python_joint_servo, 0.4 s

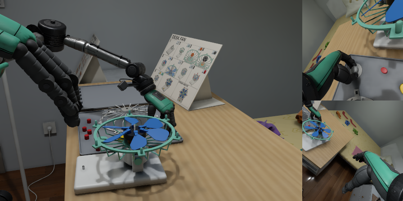R joints 106 79 -50 126 -80 90 -154, 420 -239 322, 0 0 -100, 91 42 0, 96, tips 15 -12 123, 21 106 124, 4 106 125, -13 107 122, -28 104 102. L joints 117 69 -121 92 104 -35 -16, 590 335 22, 0 0 -100, -86 50 0, 19, tips 15 -29 124, 24 -63 126, 7 -63 125, -9 -40 60, -21 -40 54. Torso joints 159. Base. Camera 574 -510 442, -2 94 -34, 100 2 -1
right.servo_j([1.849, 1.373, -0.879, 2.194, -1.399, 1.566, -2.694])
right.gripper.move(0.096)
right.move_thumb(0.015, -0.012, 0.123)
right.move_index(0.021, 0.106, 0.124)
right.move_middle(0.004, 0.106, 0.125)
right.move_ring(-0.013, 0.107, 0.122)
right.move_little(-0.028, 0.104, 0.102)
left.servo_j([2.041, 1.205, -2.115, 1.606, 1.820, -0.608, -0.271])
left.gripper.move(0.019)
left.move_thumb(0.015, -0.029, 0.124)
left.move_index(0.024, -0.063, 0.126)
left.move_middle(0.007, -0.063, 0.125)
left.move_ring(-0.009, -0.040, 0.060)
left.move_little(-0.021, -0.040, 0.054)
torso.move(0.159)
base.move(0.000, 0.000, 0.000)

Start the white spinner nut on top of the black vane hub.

right.servo_j([1.849, 1.373, -0.879, 2.194, -1.398, 1.565, -2.694])
left.servo_j([2.061, 1.214, -2.109, 1.618, 1.804, -0.630, -0.245])
left.gripper.move(0.004)
left.move_thumb(0.016, -0.043, 0.120)
left.move_index(0.023, -0.055, 0.123)
left.move_middle(0.006, -0.056, 0.123)
left.move_ring(-0.010, -0.040, 0.058)
left.move_little(-0.021, -0.041, 0.052)
